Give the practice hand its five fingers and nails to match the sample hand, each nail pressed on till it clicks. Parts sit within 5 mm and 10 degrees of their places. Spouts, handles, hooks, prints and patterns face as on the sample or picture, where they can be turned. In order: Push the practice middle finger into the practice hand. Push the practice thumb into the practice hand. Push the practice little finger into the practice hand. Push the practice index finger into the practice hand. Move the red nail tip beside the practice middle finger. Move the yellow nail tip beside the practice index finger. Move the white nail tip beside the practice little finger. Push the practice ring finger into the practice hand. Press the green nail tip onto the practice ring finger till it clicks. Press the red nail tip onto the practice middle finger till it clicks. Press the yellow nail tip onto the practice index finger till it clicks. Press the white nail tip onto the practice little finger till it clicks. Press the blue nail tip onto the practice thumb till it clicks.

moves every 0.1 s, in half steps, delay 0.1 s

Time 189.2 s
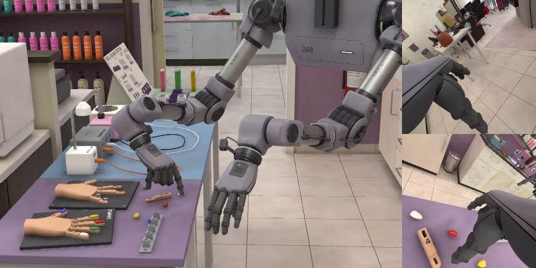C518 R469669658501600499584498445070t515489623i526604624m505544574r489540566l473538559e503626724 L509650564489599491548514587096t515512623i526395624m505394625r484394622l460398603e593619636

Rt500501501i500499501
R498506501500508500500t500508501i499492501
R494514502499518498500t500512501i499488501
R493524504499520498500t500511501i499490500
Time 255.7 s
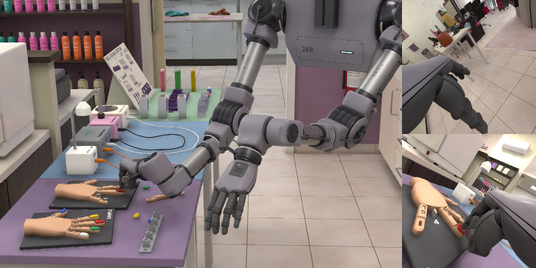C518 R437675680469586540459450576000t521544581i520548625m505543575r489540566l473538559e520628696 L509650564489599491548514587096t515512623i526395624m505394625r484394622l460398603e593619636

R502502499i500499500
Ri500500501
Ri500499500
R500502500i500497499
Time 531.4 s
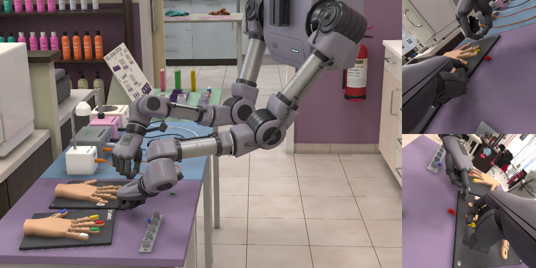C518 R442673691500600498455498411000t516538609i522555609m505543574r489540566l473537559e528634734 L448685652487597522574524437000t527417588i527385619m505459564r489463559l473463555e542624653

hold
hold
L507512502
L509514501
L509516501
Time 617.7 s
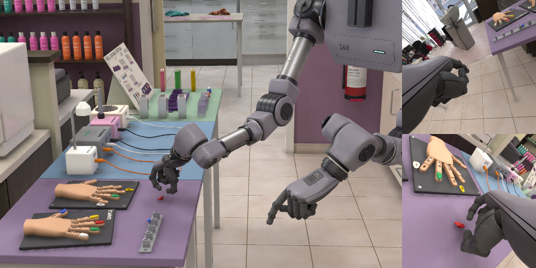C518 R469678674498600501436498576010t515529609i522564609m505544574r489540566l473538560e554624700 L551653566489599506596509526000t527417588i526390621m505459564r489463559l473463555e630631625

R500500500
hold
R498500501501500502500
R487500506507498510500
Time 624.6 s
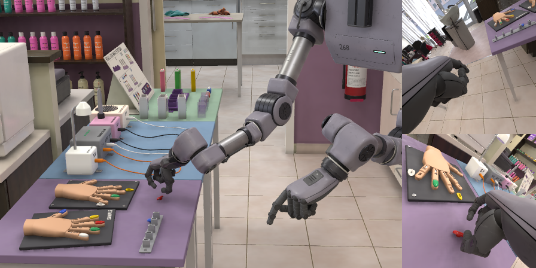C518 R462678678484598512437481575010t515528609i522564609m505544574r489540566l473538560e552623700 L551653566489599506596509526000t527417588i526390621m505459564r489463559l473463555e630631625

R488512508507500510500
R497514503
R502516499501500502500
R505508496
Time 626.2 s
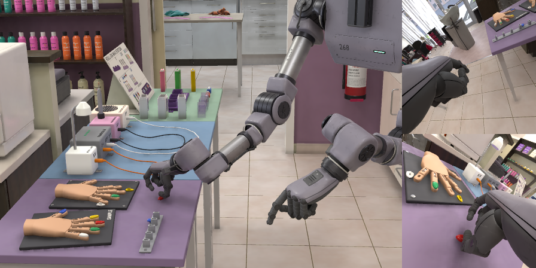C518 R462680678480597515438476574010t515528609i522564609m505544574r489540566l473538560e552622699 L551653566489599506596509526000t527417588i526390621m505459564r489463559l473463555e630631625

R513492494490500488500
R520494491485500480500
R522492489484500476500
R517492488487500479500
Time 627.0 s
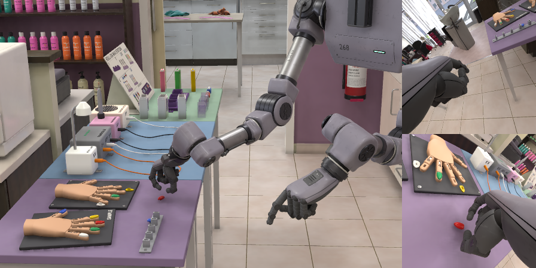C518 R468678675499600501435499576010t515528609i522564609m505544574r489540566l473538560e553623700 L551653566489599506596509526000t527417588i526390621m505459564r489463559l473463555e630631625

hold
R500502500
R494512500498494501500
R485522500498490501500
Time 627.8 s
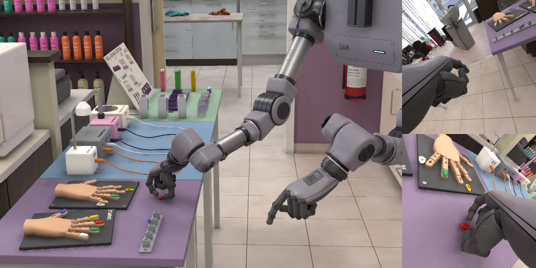C518 R466683675499600501431499573010t515528609i522564609m505544574r489540566l473538560e552623701 L551653566489599506596509526000t527417588i526390621m505459564r489463559l473463555e630631625

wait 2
Rt500502499i500499500
Rt500505499i500495500
Rt500505500
Ri499495500
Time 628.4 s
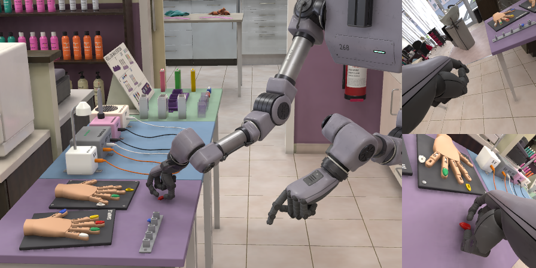C518 R466683675499600501431499573006t515531608i522561609m505544574r489540566l473538560e552623701 L551653566489599506596509526000t527417588i526390621m505459564r489463559l473463555e630631625

Rt500502500i500495500
Rt500502500
Rt500503500
Rt500501499i500498499l500500499
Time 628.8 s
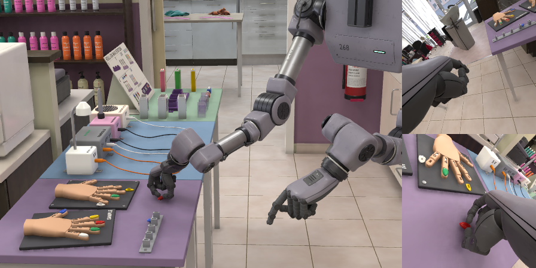C518 R466683675499600501431499573001t515534609i522556610m505544574r489540566l473538560e552623701 L551653566489599506596509526000t527417588i526390621m505459564r489463559l473463555e630631625

Rt501503497i500496497m500500497r500500497l500500497
hold
Rt501505498i500495498m500500497r500500497l500500497
Rm500500497r500500497l500500498
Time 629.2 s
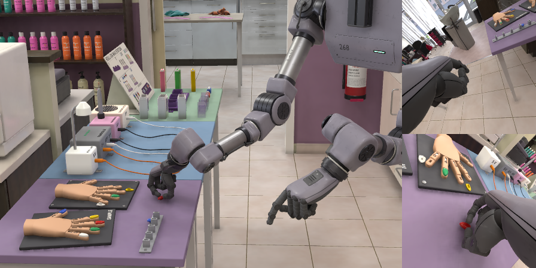C518 R466683675499600501431499573002t515533608i522556609m505544571r489540563l473538557e552623701 L551653566489599506596509526000t527417588i526390621m505459564r489463559l473463555e630631625

Rm500500497l500500498
Rm500500497r500500497l500500498
hold
R500498500m500500497r500501498l500501498
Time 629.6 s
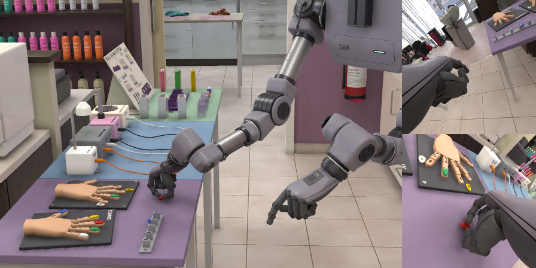C518 R466683675499600501431499573001t515533608i522556610m505544568r489540560l473538555e552623701 L551653566489599506596509526000t527417588i526390621m505459564r489463559l473463555e630631625

R500488500
R499476498500498500500
R501468496500490500500m500500499r500501499l500501499
R502464493500478500500
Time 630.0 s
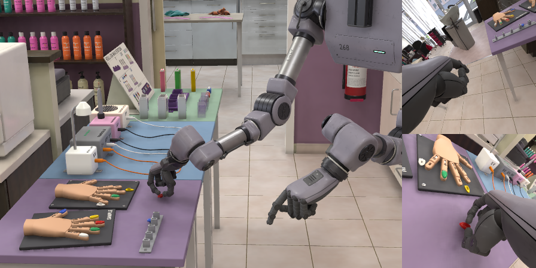C518 R466680675499600501430499572001t515533608i522556610m505544565r488541558l473539553e553624701 L551653566489599506596509526000t527417588i526390621m505459564r489463559l473463555e630631625

R501476489500462500500
R501488485500450500500
R501494483500444500500
R500496481500444500500
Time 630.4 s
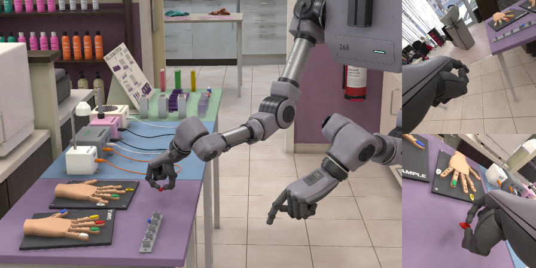C518 R466675672499600500412499547001t515533608i522556610m505544565r488542558l472539552e558628705 L551653566489599506596509526000t527417588i526390621m505459564r489463559l473463555e630631625

R500496481498442501500
R502496480498442501500
R503496482500442500500
R500496481500442500500
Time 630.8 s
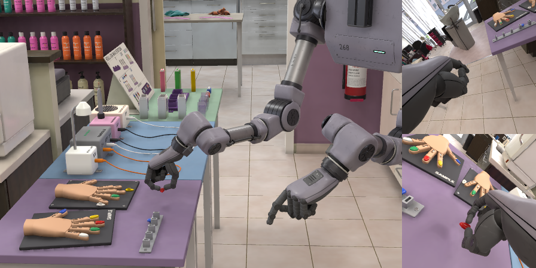C518 R467674668499600500400499505001t515533608i522556610m505544565r488542558l472539552e561631710 L551653566489599506596509526000t527417588i526390621m505459564r489463559l473463555e630631625

R500496481498444501500
R501496483498448501500
R502496487500458500500
R499498490500472500500
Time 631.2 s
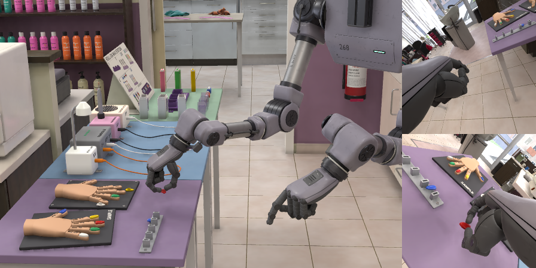C518 R467673664499600499406499465001t515533608i522556610m505544565r488542558l472539552e559632714 L551653566489599506596509526000t527417588i526390621m505459564r489463559l473463555e630631625

R500498494500486500500
R499500498500496500500
R500500500
hold
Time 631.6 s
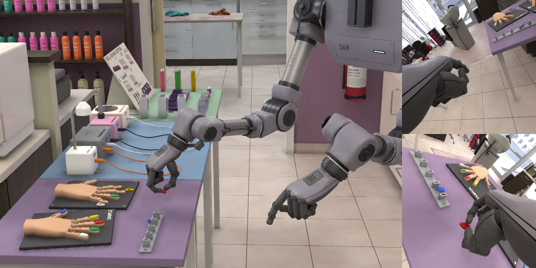C518 R467673663499600499410499456001t515533608i522556610m505544565r488542558l472539552e558632715 L551653566489599506596509526000t527417588i526390621m505459564r489463559l473463555e630631625

hold
B500492499
B500479499
B501465498
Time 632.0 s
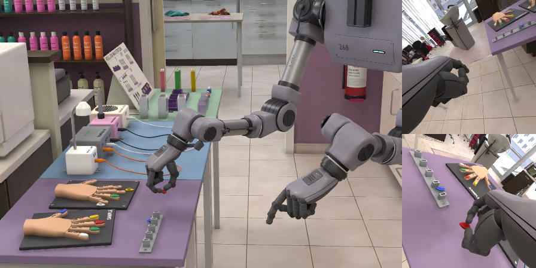C518 R465673665499600499410499457001t515533608i522556610m505544565r488542558l472539552e556632718 L549653568489599506596509526000t527417588i526390621m505459564r489463559l473463555e628631628

B501453497
B501445496
B502441497
B502441497
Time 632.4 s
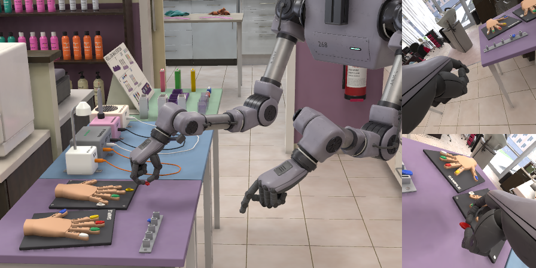C518 R449673685499600499409499458001t515533608i522556610m505544565r488542558l472539552e541632736 L532653587489599506596509525000t527417588i526390621m505459564r489463559l473463555e612631646

B501446497
Rt501504499i500494497 B501453497
B501465497
B501477498
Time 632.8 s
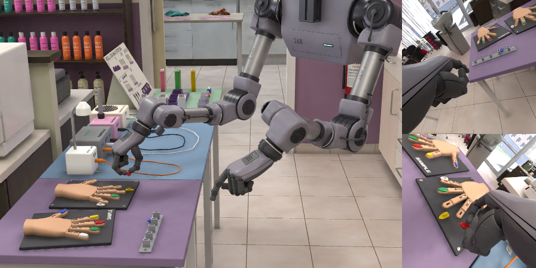C518 R435673703499600499409499459002t515533609i522555610m505544565r488542558l472539552e528632753 L516653604489599506597509524000t527417588i526390621m505459564r489463559l473463555e598631662

hold
hold
hold
hold
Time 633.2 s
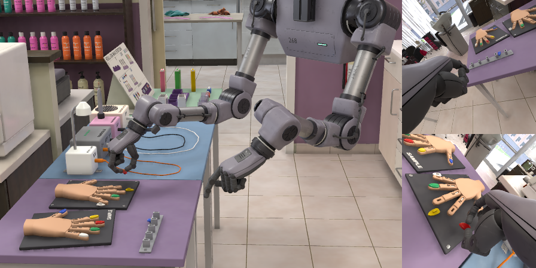C518 R434673703499600499409499459002t515532609i522555610m505544565r488542558l472539552e526632754 L516653605489599506597509524000t527417588i526390621m505459564r489463559l473463555e596631663

hold
hold
hold
R499506496500494500500
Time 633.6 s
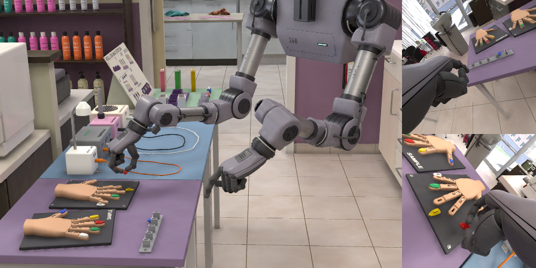C518 R434673704499600499409499459002t515532609i522555610m505544565r488542558l472539552e526632754 L515653605489599506597509524000t527417588i526390621m505459564r489463559l473463555e596631663

R497510490500484500500
R496506480500468500500
R495502470500454500500
R493498464500448500500
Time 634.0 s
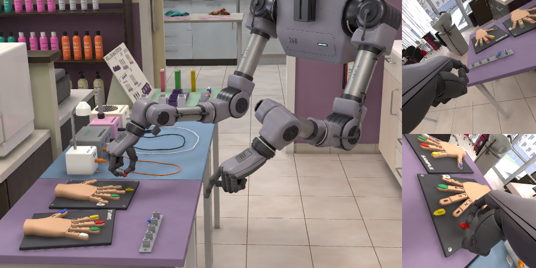C518 R433675700499600499420499440002t515532609i522555610m505544565r488542558l472539552e523630754 L515653605489599506597509524000t527417588i526390621m505459564r489463559l473463555e596631663

R494496462500444500500
R494494462498442501500
R494494462498442501500
R495496464500444500500
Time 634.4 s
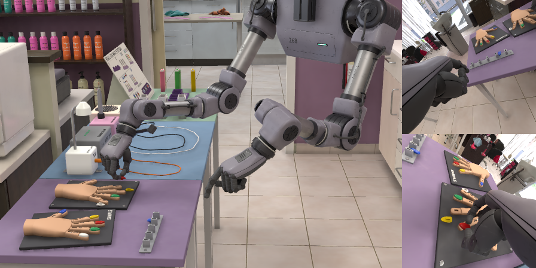C518 R432674691499600499453499412002t515532609i522555610m505544565r488542558l472539552e513624751 L515653605489599506597509524000t527417588i526390621m505459564r489463559l473463555e596631663

R493496466500450500500
R496496474500462500500
R499498484500472500500
R499500492
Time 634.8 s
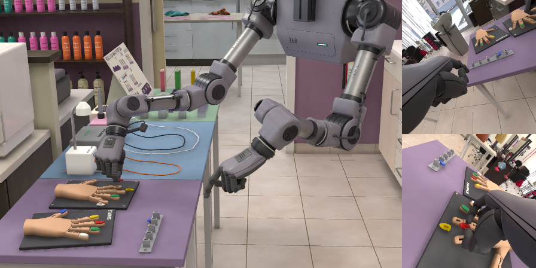C518 R431673686500600499482499402002t515532609i522555610m505544565r488542558l472539552e504615746 L515653605489599506597509524000t527417588i526390621m505459564r489463559l473463555e596631663

R499500498500496500500
hold
hold
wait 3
R499500498
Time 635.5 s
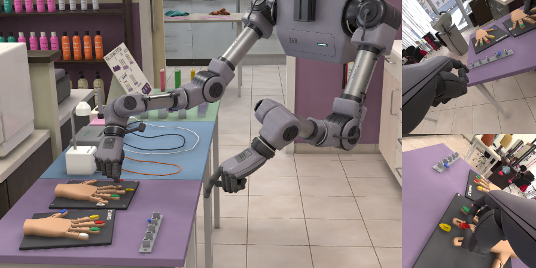C518 R431673685500600499484499401002t515532609i522555610m505544565r488542558l472539552e503614745 L515653605489599506597509524000t527417588i526390621m505459564r489463559l473463555e596631663

hold
hold
hold
R502500499t501506497i500496497
hold
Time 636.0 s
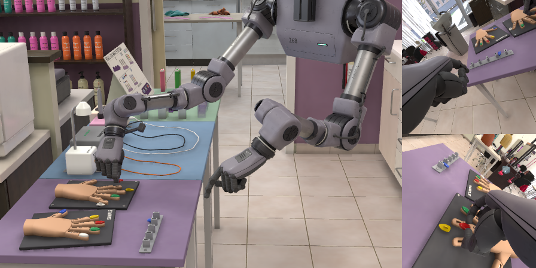C518 R431673685500600499484499401002t515533609i522555610m505544565r488542558l472539552e503614745 L515653605489599506597509524000t527417588i526390621m505459564r489463559l473463555e596631663

R503500497 B500499500
R505500494 B500497500
R506500492 B500495500
R508500491 B500493500
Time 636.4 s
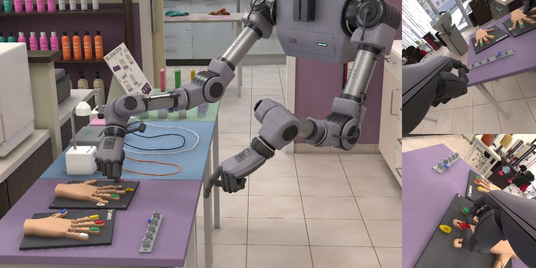C518 R431673685500600499484499401002t515533609i522555610m505544565r488542558l472539552e503614745 L515653606489599506597509524000t527417588i526390621m505459564r489463559l473463555e596631664

R511500488 B501492500
R511500488 B501491500
R512500484 B500490500
R515500482 B500490500
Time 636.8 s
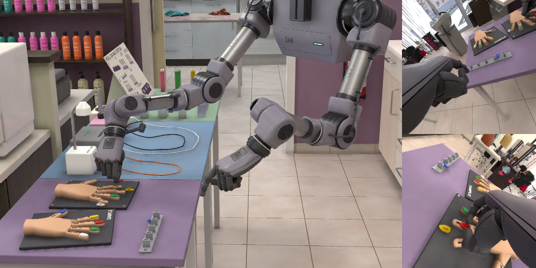C518 R431673685500600499484499401002t515533609i522555610m505544565r488542558l472539552e503615747 L512653609489599506597509524000t527417588i526390621m505459564r489463559l473463555e593631667

R518502484 B501489499
R517500480 B501487499
R518498477 B501486500
R519500479 B500485500
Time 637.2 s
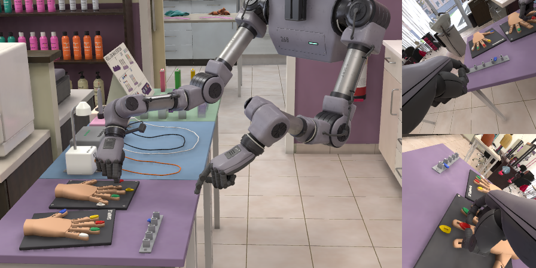C518 R431673685500600499484499401002t515533609i522555610m505544565r488542558l472539552e502616748 L508653613489599506597509524000t527417588i526390621m505459564r489463559l473463555e589631671

R522502476 B500485500
R521500474 B501484500
R521500474 B501484500
R521498472 B501484500
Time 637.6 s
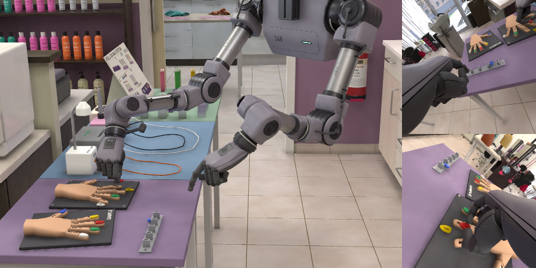C518 R431673684500600499484499401002t515533609i522555610m505544565r488542558l472539552e501617751 L504653619489599506597509524000t527417588i526390621m505459564r489463559l473463555e585631676

R523500474 B501483500
R524500476 B501483499
R523500474 B500483499
R523500474 B500484500
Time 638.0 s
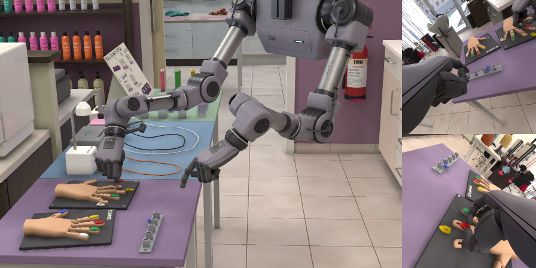C518 R431673684500600499483499401002t515533609i522555610m505544565r488542558l472539552e499617753 L499653624489599506597509524000t527417588i526390621m505459564r489463559l473463555e580631682

R524500476 B501484500
R523500474 B501484500
R517500476 B501485500
R518500477 B501486500
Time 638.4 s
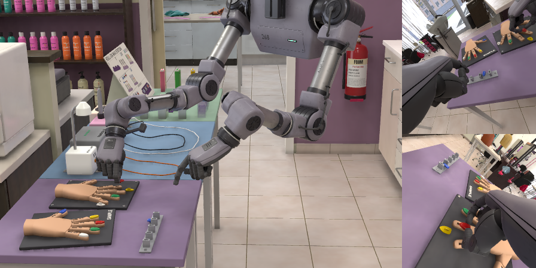C518 R431673684500600499483499401002t515533609i522555610m505544565r488542558l472539552e498616755 L494653630489599506597509524000t527417588i526390621m505459564r489463559l473463555e575631687

R520500477 B500486500
R519500479 B500487500
R517502482 B501488499
R516502484 B501489499
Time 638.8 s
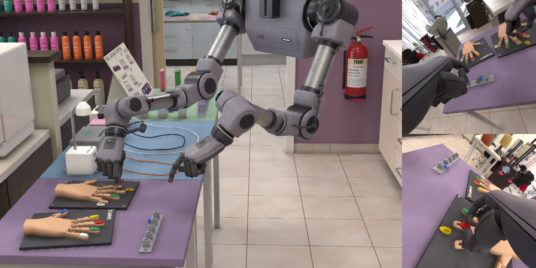C518 R431674684500600499483499401002t515533609i522555610m505544565r488542558l472539552e497616756 L490653634489599506597509524000t527417588i526390621m505459564r489463559l473463555e571631692

R512498484 B500490500
R512500486 B500491500
R511500488 B500492500
R507498489 B501494500
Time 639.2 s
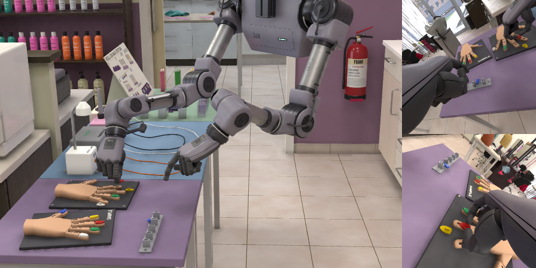C518 R431673684500600499483499401002t515533609i522555610m505544565r488542558l472539552e496615758 L488653637489599506597509524000t527417588i526390621m505459564r489463559l473463555e569631695

R506500492 B501495500
R506500494 B500496500
R503500497
Ri500496498
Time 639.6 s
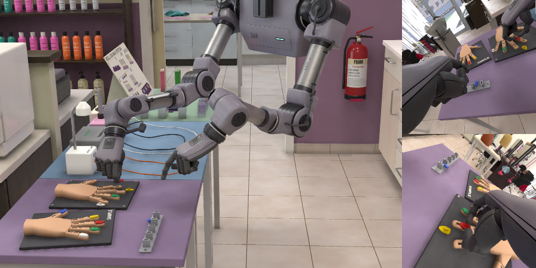C518 R431673684500600499483499401002t515533609i522555610m505544565r488542558l472539552e495615758 L486653639489599506597509524000t527417588i526390621m505459564r489463559l473463555e568631696

hold
hold
hold
hold
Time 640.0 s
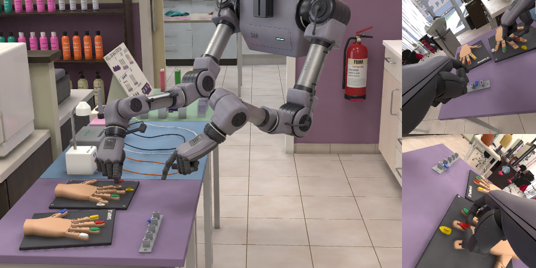C518 R431673684500600499483499401002t515533609i522556610m505544565r488542558l472539552e495615758 L487653638489599506597509524000t527417588i526390621m505459564r489463559l473463555e568631696

hold
R498502494498496501500t501507497i500495498 L491506511500506500500
R494504489494494502500t501511495i499491495 L479514526502512499500
R492508488494494502500t502513493i499489493m500501499 L465522541503518501500
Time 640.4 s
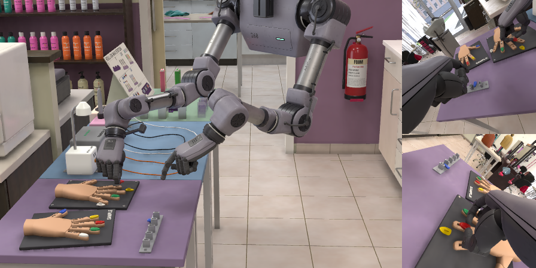C518 R431674683499600497486497401001t515534609i522556610m505544565r488542558l472539552e494614758 L485655641490599507598509519000t527417588i526390621m505459564r489463559l473463555e566631697

R494512489496494501500t502512494r500501499l500501499 L455526550503524501500
R498508492t502513494i499488493m500501499 L449532558502528499500
R499502498498498501500m500500499 L446532561504528499500
Rt502512494i499489493r500500499 L444532562504528501500
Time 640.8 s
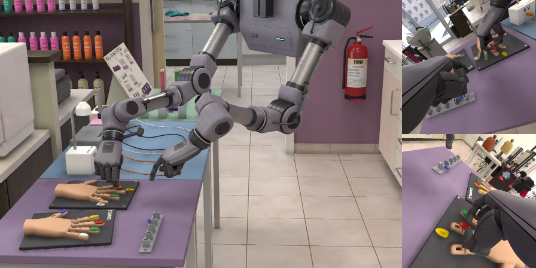C518 R430675681499600495489495401002t515534609i522556610m505545564r488543557l472540551e492612757 L474661653491599511600509500000t527417588i526390621m505459564r489463559l473463555e558628702

L444532562503528501500
Rt502511495 L445532559502528499500
Ri499490494l500500499 L450530554502526499500
Rt502510495 L461522542502518499500
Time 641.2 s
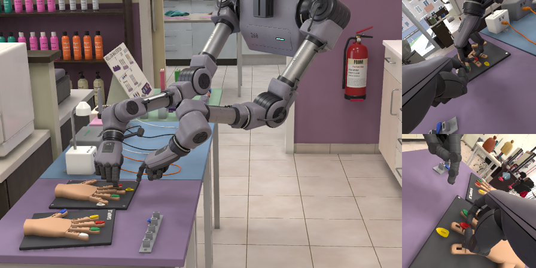C518 R430675681498600495489495401002t515534609i522556610m505545563r488543556l472540551e492612757 L462668666494599515598509480000t527417588i526390621m505459564r489463559l473463555e548623704

L474514529502512499500
L488506514
L497502503500502500500
hold
